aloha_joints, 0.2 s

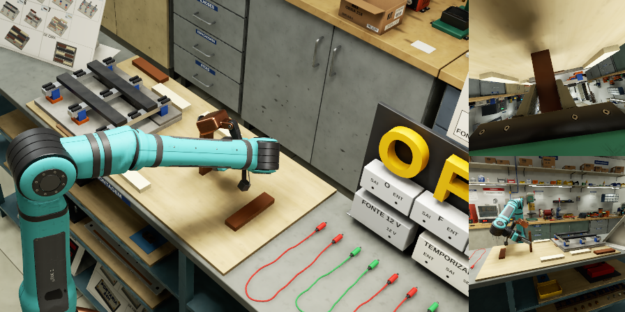R joints 12 0 113 54 92 -118, 600 68 950, -7 85 -53, -100 -8 0, 37. Camera -250 -962 2119, 51 55 -66, 77 -64 5
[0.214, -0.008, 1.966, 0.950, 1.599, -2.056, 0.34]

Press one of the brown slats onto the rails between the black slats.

[0.216, -0.010, 1.963, 0.950, 1.602, -2.054, 0.25]
